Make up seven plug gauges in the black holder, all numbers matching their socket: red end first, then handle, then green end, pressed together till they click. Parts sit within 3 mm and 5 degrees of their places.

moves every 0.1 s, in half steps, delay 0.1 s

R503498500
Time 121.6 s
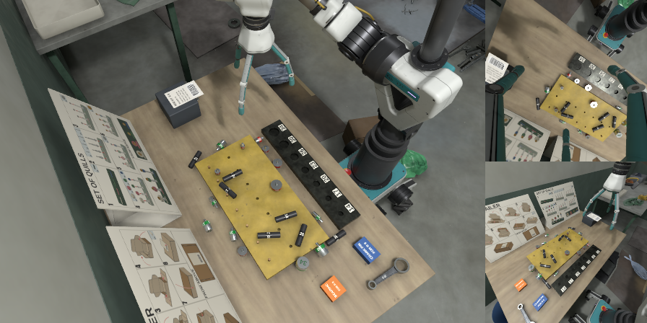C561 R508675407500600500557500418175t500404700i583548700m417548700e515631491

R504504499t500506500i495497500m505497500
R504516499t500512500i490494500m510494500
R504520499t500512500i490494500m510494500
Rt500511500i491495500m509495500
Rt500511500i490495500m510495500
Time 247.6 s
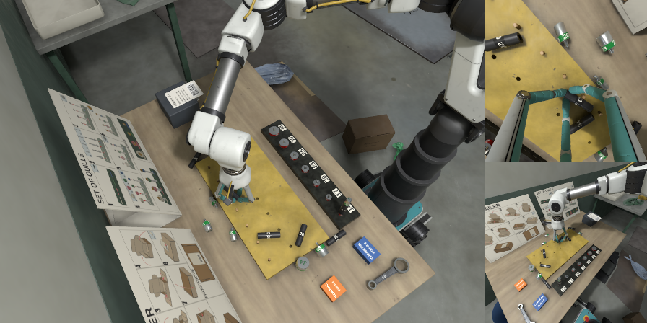C561 R493731348500600500425499566008t500495698i511507699m487507699e515627428

R503498500t500503499i493498498m508498498
R503496500t500500499i500500501m501500500
Rt500499500i501500500m499501500
R503496500t500498500i501501500m498501500
Rt500498500i501501499m498501500
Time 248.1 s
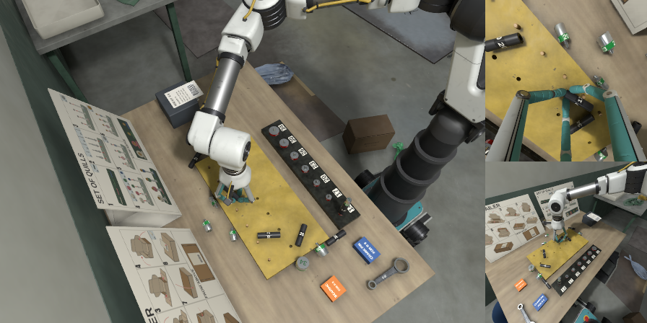C561 R493731348500600500425499566011t500494698i513507700m486508700e515627428

Rt500497500i502502500m498501500
Rt500488501i507504500m494504500
Rt500488501m496503500
Ri503502500m498501500
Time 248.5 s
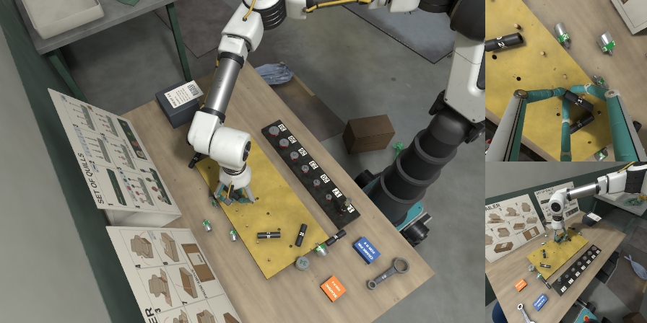C561 R493731348500600500425500566024t500485699i517510699m482510700e515627428

Rt500497500i499500500m501500500
hold
R501496501t500499500i499499500
hold
hold
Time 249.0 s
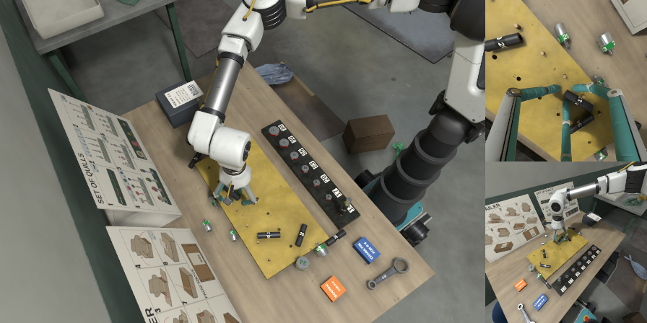C561 R493731348500600500425500566029t500479699i518511699m482511700e515627428

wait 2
R501498501500502500500
R498500504500504500500
R495500507
R495500510
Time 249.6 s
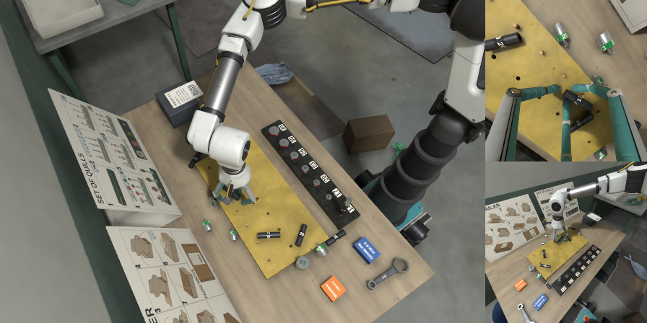C561 R492731348500600500425500567029t500479699i518510699m482511700e515627429

hold
hold
hold
Rt500502500i498499500m503498500
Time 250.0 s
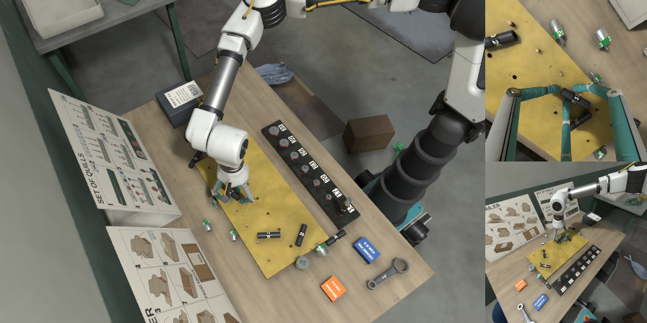C561 R491731349500600500426500567029t500479699i518510699m482511700e515627429

Rt500504500i496498500m505497500
Rt500504500i496498500
Rt500504500i496498500m505497500
Rt500504500i496498500m505497500
Rt500504500i496498500
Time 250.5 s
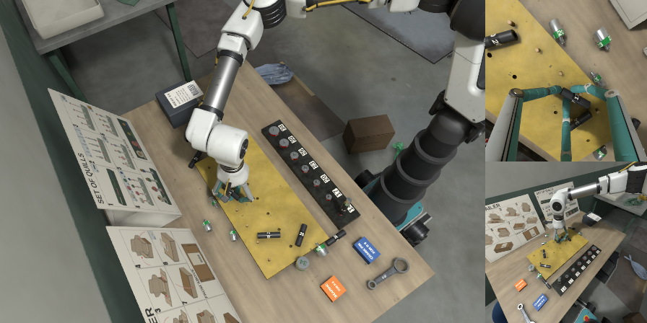C561 R491731350500600500426500567018t500484699i514508700m487508700e515627429

Rt500499500i499499499m502499499
Rt500504498i494496497m507496497
Rt500508497i489494495m512493495
Rt500510497i486493495m514492495
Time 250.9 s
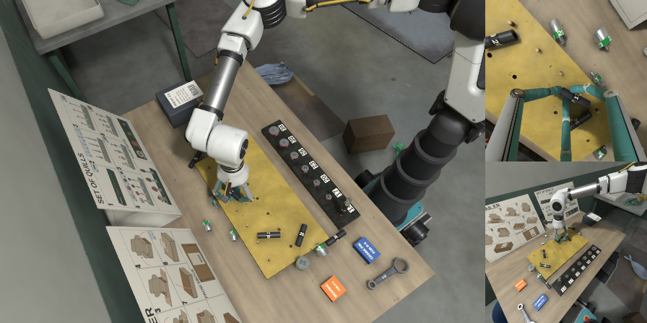C561 R491731349500600500426500567015t500486699i513507699m488506699e515627429

hold
Rm513493495
hold
Ri487494496
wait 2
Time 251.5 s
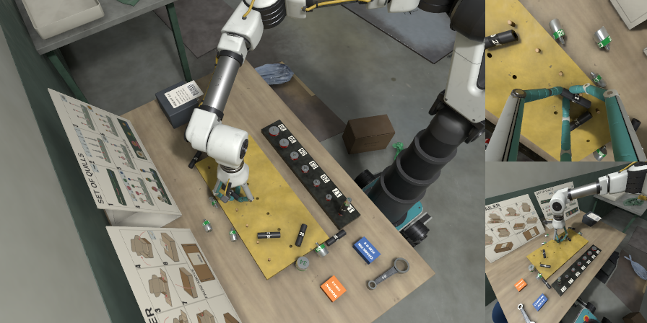C561 R491731349500600500426500567014t500487698i512506699m489506699e515627429

R501488499t500509497i485493494m515492494
R503476500499500499500t500510497i484493494m516492494
R508454500492496497500
R518434502483490493500
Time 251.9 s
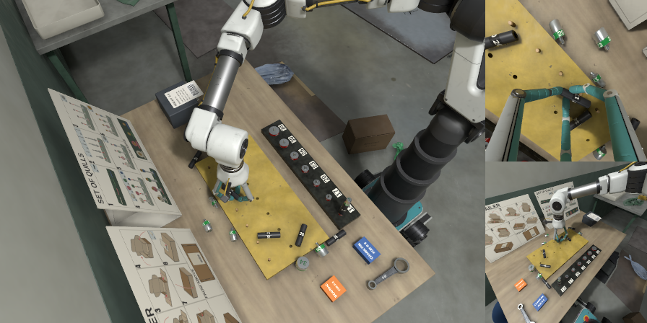C561 R491730349500600500426500567013t500488698i512507699m489506699e515626431

R541420507466482483500
R560416510451474472500
R580428514437474463500
R589442512430476458500
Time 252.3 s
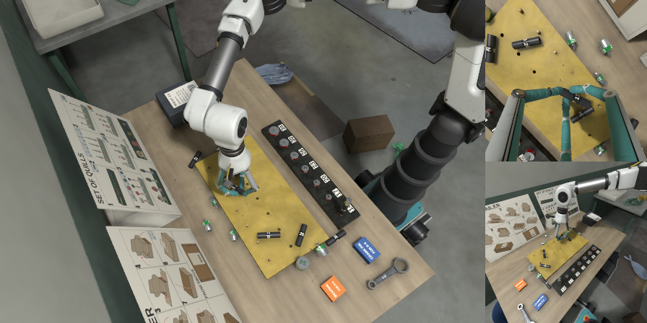C561 R498718349511598482420519557013t500488698i512507699m489506699e518625447

R599460511426478456500
R606472510426480456500
R613484509424484458500
R620492508424492458500t500508497i483493494m517492493e564556590
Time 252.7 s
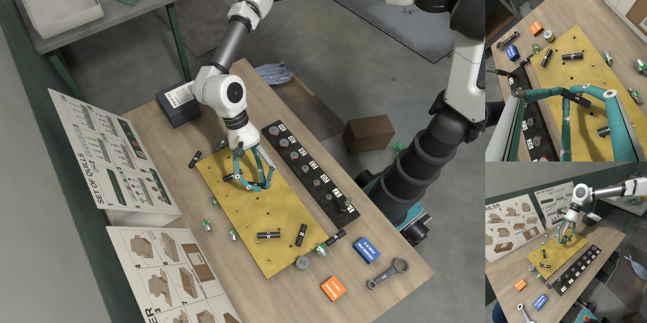C561 R516710349536579450423556532013t500488698i512507699m489506699e527633466

R624500507431506449500
R626504506441522437500
R626508506455536422500
R626512506467542412500
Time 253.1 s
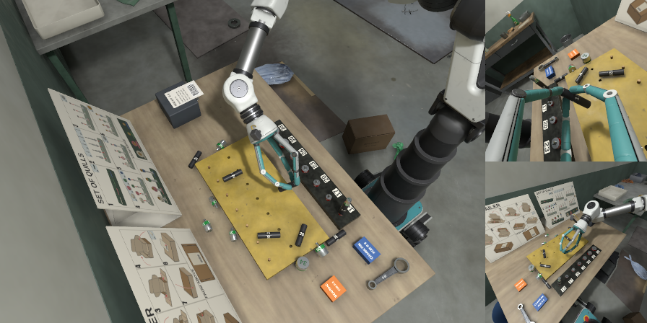C561 R536708348552543426444582509013t500488698i512507699m488506699e537642477

R620516505476538414500
R610520503483530424500
R585526502492520446500i483493494m518493494
R557532500498514464500
